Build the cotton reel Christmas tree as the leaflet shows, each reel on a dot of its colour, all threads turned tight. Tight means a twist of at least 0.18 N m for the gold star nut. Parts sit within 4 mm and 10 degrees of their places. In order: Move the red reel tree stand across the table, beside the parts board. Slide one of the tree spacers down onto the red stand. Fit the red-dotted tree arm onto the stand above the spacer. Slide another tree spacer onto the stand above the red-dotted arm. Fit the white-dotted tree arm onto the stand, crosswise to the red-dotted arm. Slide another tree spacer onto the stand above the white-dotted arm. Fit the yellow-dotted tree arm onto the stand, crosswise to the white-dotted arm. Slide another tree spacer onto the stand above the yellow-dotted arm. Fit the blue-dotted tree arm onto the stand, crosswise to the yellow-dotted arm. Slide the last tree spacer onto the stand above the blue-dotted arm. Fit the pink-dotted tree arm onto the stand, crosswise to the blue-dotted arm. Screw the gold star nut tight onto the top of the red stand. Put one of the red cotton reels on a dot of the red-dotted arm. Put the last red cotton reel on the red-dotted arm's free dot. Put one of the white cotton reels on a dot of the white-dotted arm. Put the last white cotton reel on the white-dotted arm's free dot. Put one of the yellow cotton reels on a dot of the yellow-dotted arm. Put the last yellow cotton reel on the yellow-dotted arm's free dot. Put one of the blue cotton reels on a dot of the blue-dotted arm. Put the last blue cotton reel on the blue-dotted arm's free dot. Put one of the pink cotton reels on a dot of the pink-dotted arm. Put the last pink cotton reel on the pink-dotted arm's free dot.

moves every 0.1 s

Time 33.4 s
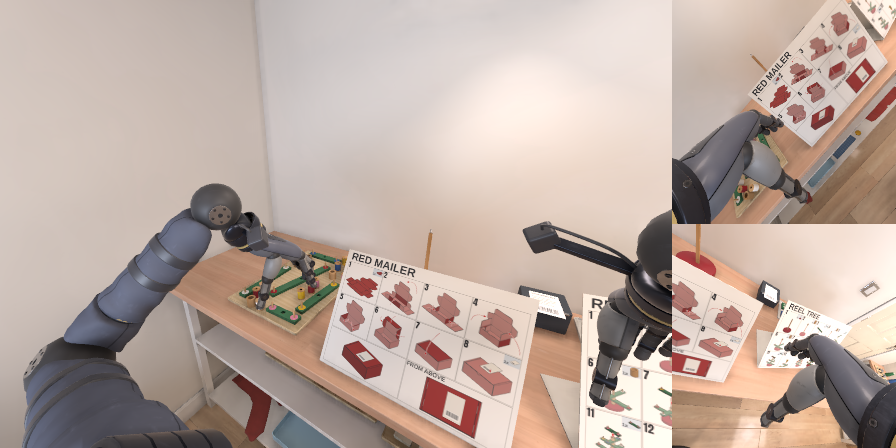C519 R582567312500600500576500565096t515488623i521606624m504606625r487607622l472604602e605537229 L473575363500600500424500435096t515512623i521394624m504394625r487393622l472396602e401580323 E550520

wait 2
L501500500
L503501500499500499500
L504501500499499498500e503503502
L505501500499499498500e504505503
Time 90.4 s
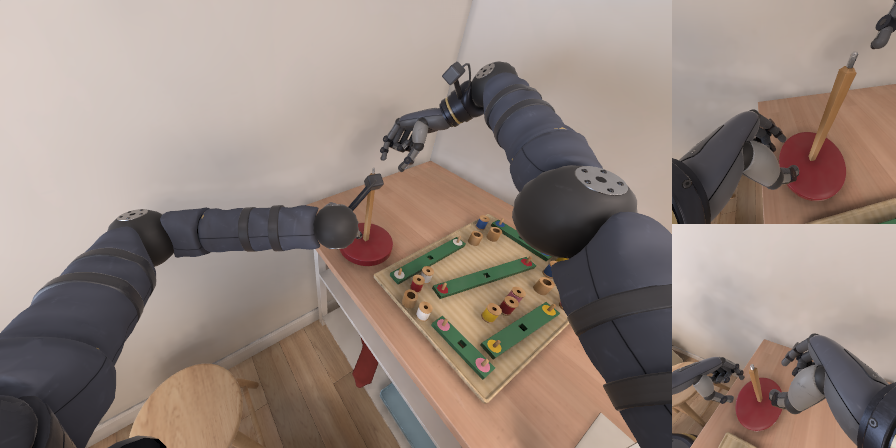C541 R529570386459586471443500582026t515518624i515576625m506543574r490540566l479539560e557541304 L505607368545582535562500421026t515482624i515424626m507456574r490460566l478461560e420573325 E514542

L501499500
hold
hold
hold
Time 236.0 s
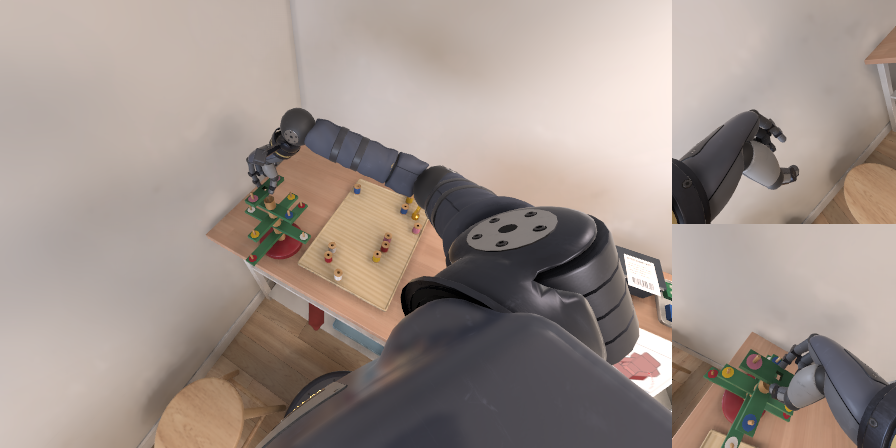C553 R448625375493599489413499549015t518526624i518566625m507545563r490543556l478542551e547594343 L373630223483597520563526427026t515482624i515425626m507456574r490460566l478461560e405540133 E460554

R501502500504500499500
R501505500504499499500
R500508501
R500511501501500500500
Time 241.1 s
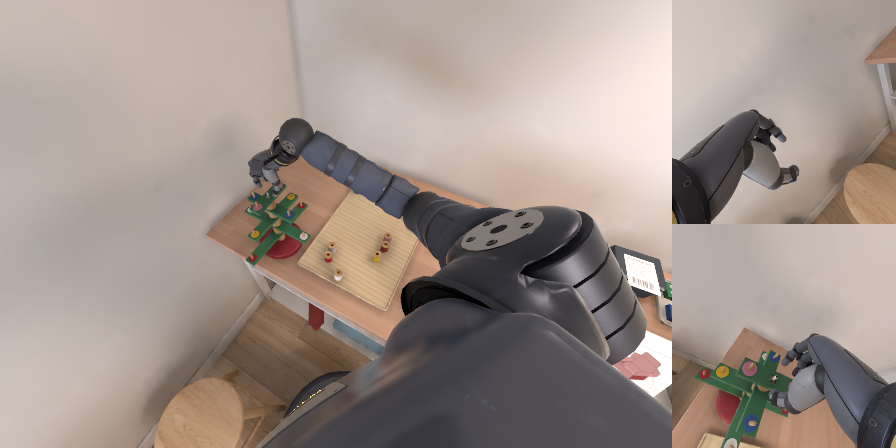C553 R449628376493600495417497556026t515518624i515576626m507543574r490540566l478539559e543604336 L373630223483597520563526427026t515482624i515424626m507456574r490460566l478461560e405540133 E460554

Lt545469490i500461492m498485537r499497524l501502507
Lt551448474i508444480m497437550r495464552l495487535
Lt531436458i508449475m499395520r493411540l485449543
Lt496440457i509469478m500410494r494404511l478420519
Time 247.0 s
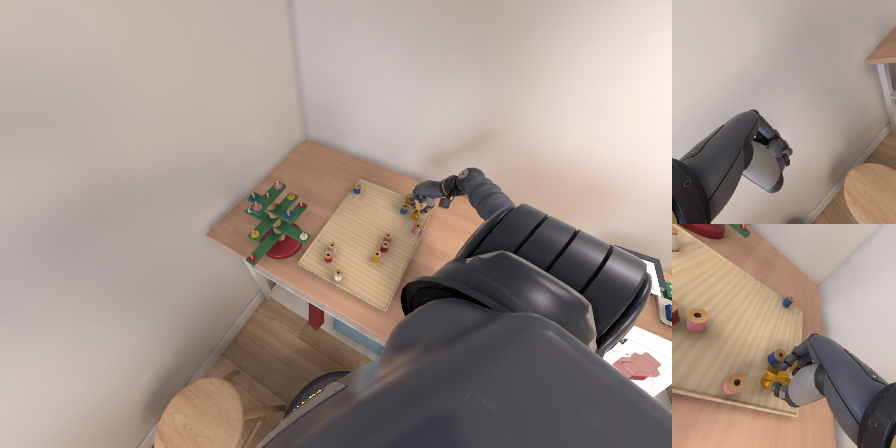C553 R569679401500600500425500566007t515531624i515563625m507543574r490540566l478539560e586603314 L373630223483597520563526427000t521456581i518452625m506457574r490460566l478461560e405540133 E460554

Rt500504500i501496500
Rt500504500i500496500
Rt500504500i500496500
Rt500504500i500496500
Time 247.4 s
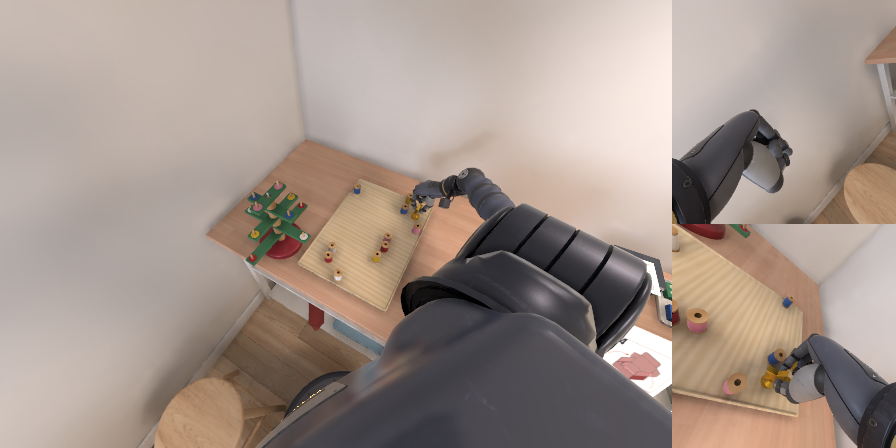C553 R569679401500600500425500566001t515535624i516559625m507543574r490540566l478539560e586603315 L373630223483597520563526427000t521456581i518452625m506457574r490460566l478461560e405540133 E460554

Rt500500499i500498500
Rt501506498i501494498m500500499r500500499l501500499
Rt501513495i502488495m500500497r500500497l501500497
Rt502517494i503484493
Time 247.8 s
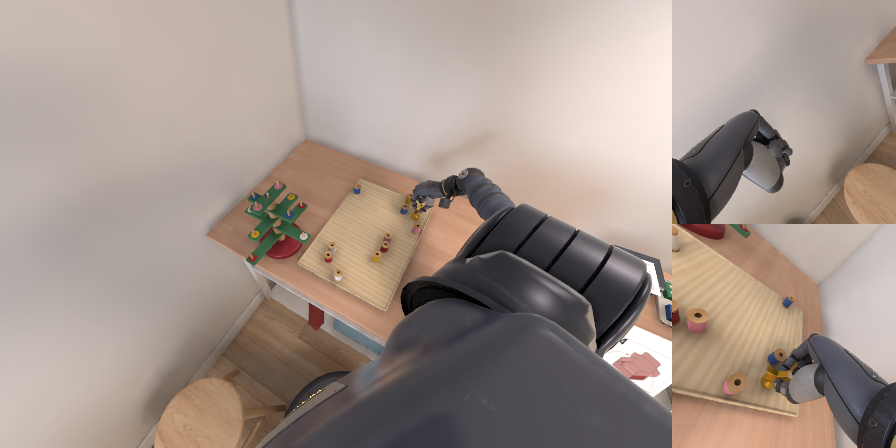C553 R569679401500600500425500566000t515536624i516557625m507543573r490540565l479539559e586603315 L373630223483597520563526427000t521456581i518452625m506457574r490460566l478461560e405540133 E460554

Rt502517494m500500497r500500497
R500498500m500500497r500500497l501500498 L500500501
R499490499m500500497l501500498 L503503510500501501500
R499479498m500500497r500500497l500500498 L507507521499503502500
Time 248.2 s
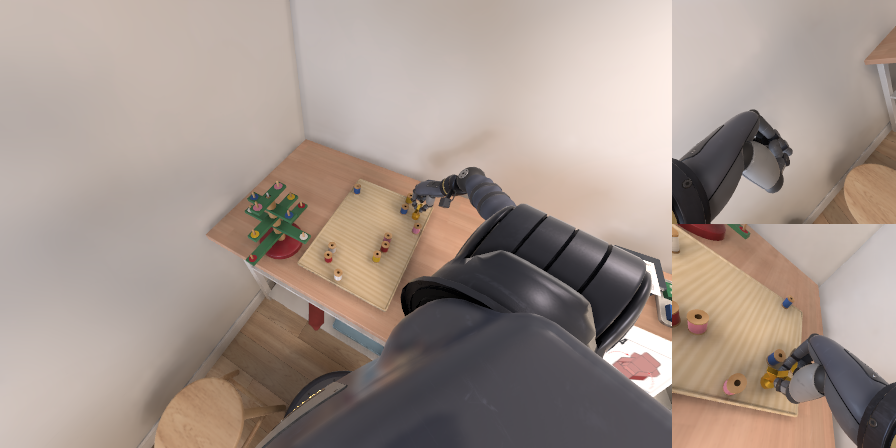C553 R569677401500600500425500566000t515537624i516556625m507543569r490540561l479539556e587602314 L374631225483596520563526427000t521456581i518452625m506457574r490460566l478461560e404541134 E460554

R494467494500497501500m500500497r500500497l500500498 L510513535499507504500
R486457487500494501500 L512517547498511505500
R478452481500491500500m500500497r500501497l500501498 L518518552498512506500
R473452478499489500500 L524518552499512507500
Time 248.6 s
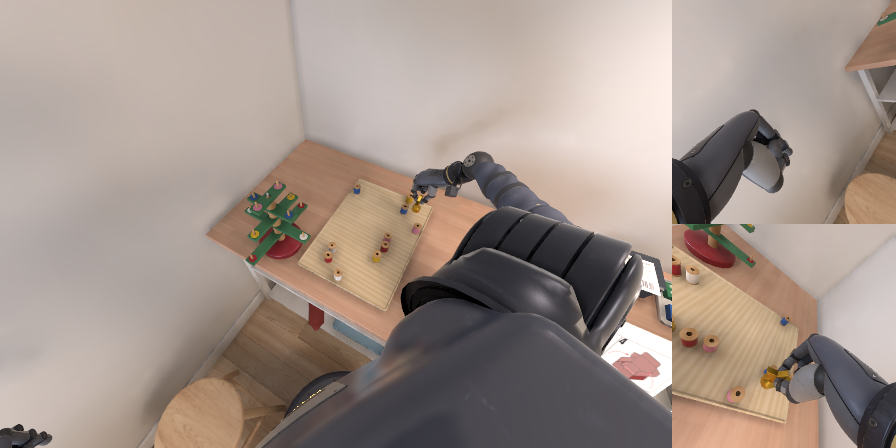C553 R565662397500600501421499561000t515537624i516556625m507544567r491540559l479539554e597595308 L378636241480596520552528419000t521456581i518452625m506457574r490460566l478461560e388552149 E460554

R469455476499488500500e518480492 L530517550499512507500
R464460475499487500500m500501498r499501499l500501499e513483496 L534516548500511506500
R458466476499485501500e506488502 L537516546500510506500
R453472477500484501500e501491508 L538516544500510506500
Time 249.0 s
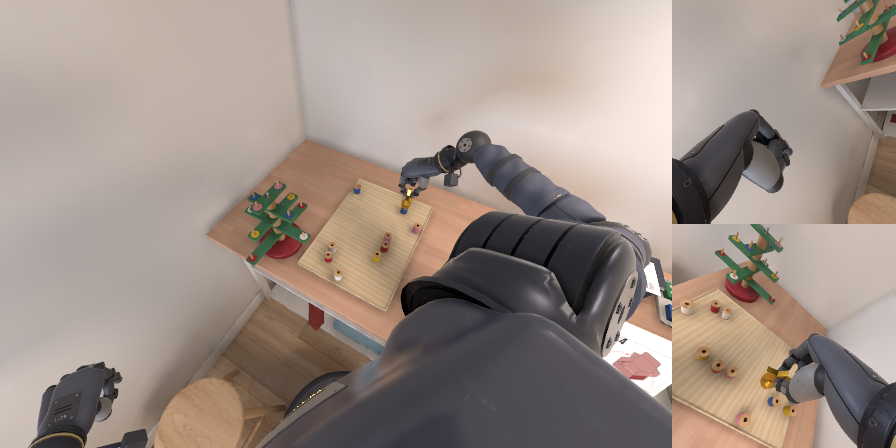C553 R548641385500600500409500542000t515537624i516556625m507544564r490541557l478541552e603588306 L394645266473593524532532411000t521456581i518452625m506457574r490460566l478461560e377568172 E460554

R448479480500483501500m500501499r500501499l500501499e497491516 L539516544500510505500e494533557
R445484482499483501500 L539516544501509505500e500532557
R443486486499483501500 L539516544501509505500e506531556
R443487489500483501500 L539516543501510505500e511528553
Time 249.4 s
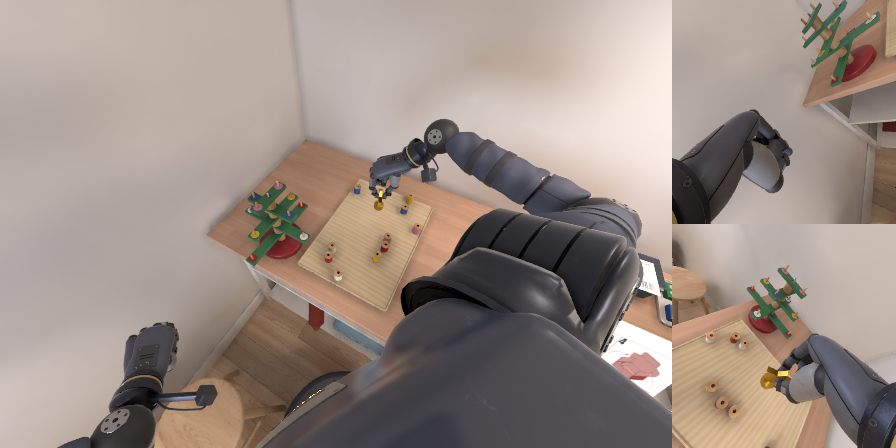C553 R524634376500600500401500517000t515537624i516556625m507545563r490542556l478542551e600583316 L410652286470591528516534407000t521456581i518452625m506457574r490460566l478461560e376583197 E460554

R446486493500485501500e477496535 L536515540502509505500e514525548
R450485495500486501500e470510530 L533515537502508505500e516521543
R449484497500485501500e458527525 L532516538502509504500e519519541
R444483499500484501500e447530527 L534517542502510505500e523518542
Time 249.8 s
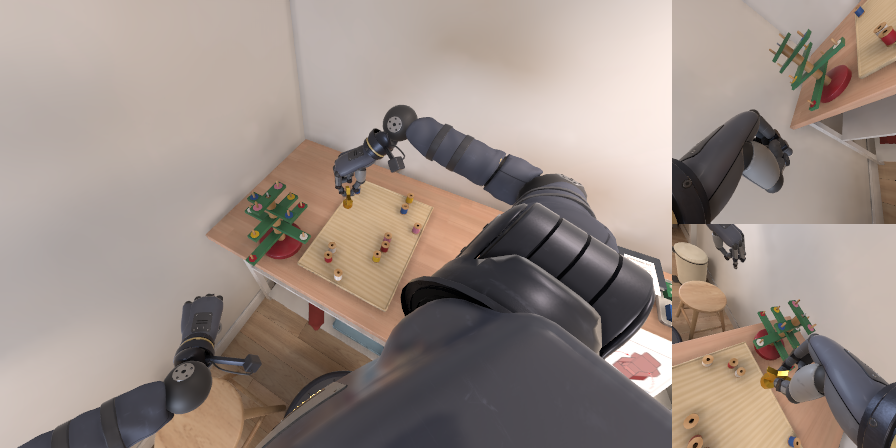C553 R501627373500600500400500493000t515537624i516556625m507545563r490542556l478542551e586587329 L425659304467588535500537407000t521456581i518452625m506457574r490460566l478461560e383593218 E460554

R441482502500483501500e441521529 L534519545502510505500e527517542
R442482503500483500500e438512528 L533520546502510505500e529515540
R442482503500484500500 L531521546503511505500e531513538
R441482504501484501500 L529521547504511505500e534511535
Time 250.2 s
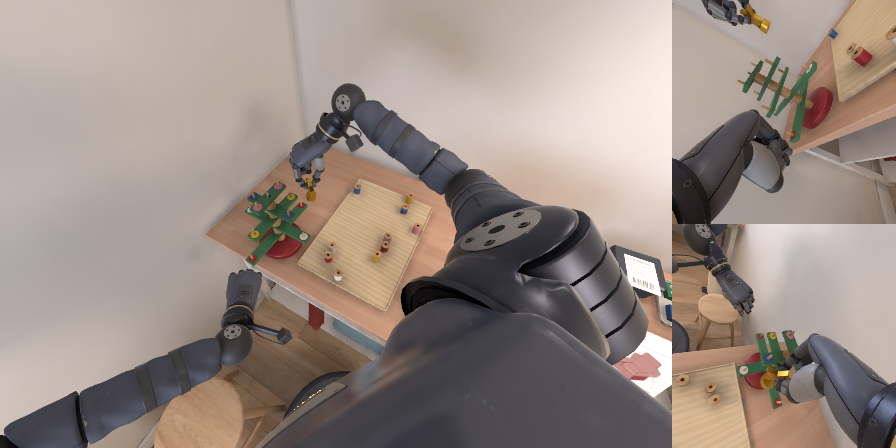C553 R475620373500600499405500468000t515537624i516556625m507545563r490542556l478542551e559593341 L440668325466584543483539410000t521456581i518452625m506457574r490460566l478461560e396599236 E460554

R443484504501484501500e438489520 L526521547504510504500e537510533
R446486504500485501500e440484516 L523521546503510504500e539509530
R457492504500488501500 L517518540503508503500e535508523
R471499502501492500500 L510514529502505502500e528506516
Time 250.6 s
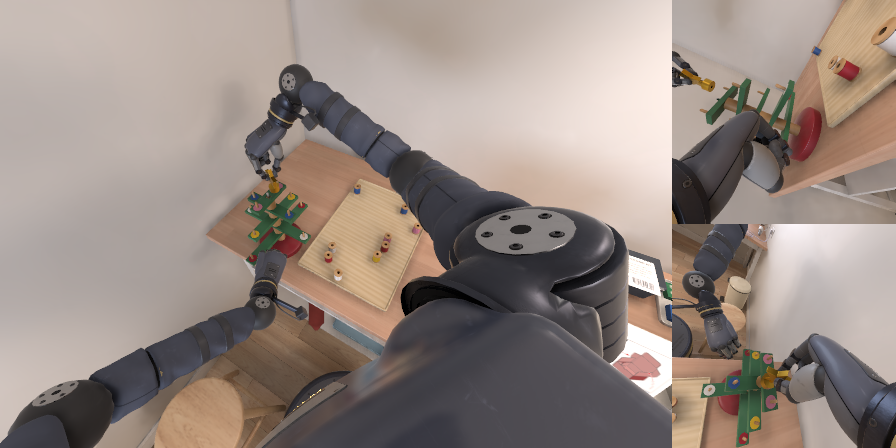C553 R454615375500600499414499449000t515537624i516556625m507545563r490542556l478542551e532588347 L449676344467580551469541414000t521456581i518452625m506457574r490460566l478461560e413604250 E460554

R486501501501496500500 L504509516501503501500e517503509
R496500500
hold
L500500499
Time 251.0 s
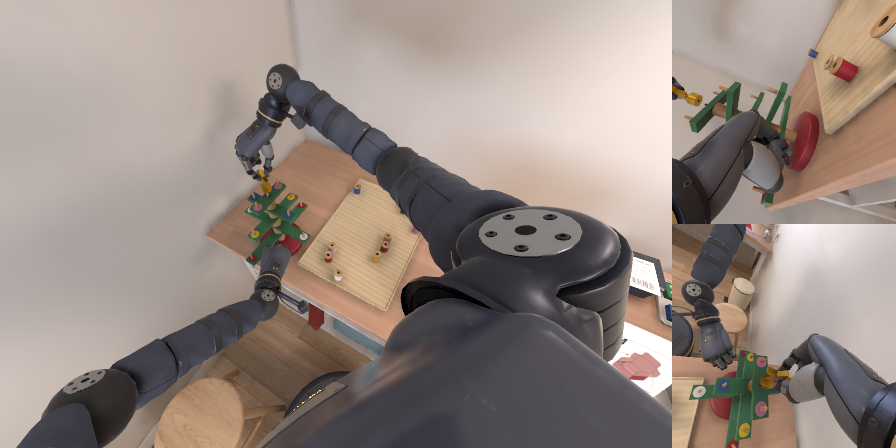C553 R448615376500600500417500444000t515537624i516556625m507545563r490542556l478542551e528587348 L451679350468578553465542416000t521456581i518452625m506457574r490460566l478461560e417604252 E460554

Rt503516494r500501500
hold
hold
hold
